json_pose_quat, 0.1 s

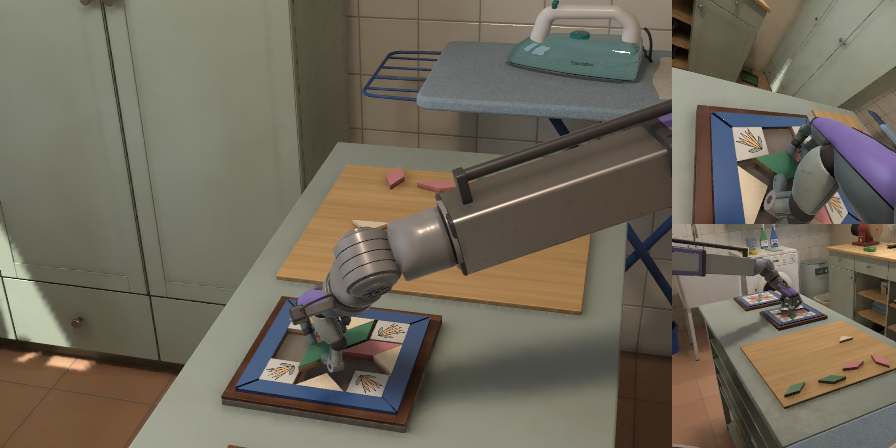R 743 289 28, 0 0 -100, 76 -65 0, 10, tips 17 25 104, 17 69 105, 7 33 73, -8 28 67, -17 31 59. Base. Camera 285 1260 814, 35 -80 -48, -92 -38 -4
{"arm": {"position": [0.743, 0.289, 0.028], "rotation": [0.002, 0.907, 0.420, 0.000], "gripper": 0.010, "thumb": [0.017, 0.025, 0.104], "index": [0.017, 0.069, 0.105], "middle": [0.007, 0.033, 0.073], "ring": [-0.008, 0.028, 0.067], "little": [-0.017, 0.031, 0.059]}, "base": [0.000, 0.000, 0.000]}

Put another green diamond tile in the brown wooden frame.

{"arm": {"position": [0.745, 0.301, 0.025], "rotation": [-0.002, 0.908, 0.419, 0.004], "gripper": 0.000, "thumb": [0.017, 0.029, 0.103], "index": [0.018, 0.064, 0.104], "ring": [-0.008, 0.029, 0.066], "little": [-0.016, 0.031, 0.060]}}
